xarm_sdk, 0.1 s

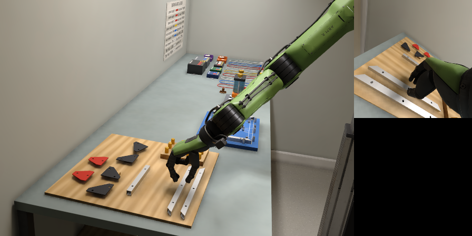R 411 -583 52, 0 -2 -100, 10 -99 2, 19, tips 14 30 125, 23 64 126, 6 64 125, -10 40 66. Base. Camera 1292 -303 592, -88 -31 -36, -36 93 7
arm.set_servo_cartesian([410.8, -582.9, 52.5, 178.8, 0.0, 5.6])
arm.set_gripper_position(171)
arm.move_thumb(14.3, 30.0, 124.7)
arm.move_index(23.5, 64.4, 125.7)
arm.move_middle(5.9, 64.3, 125.5)
arm.move_ring(-10.0, 40.1, 65.8)
base.move(0.0, 0.0, 0.0)

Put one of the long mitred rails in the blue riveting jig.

arm.set_servo_cartesian([410.1, -583.6, 49.3, 179.0, 0.1, 5.8])
arm.move_thumb(14.5, 30.2, 124.2)
arm.move_index(23.5, 65.2, 125.6)
arm.move_middle(6.0, 64.2, 125.5)
arm.move_ring(-10.0, 40.0, 65.8)
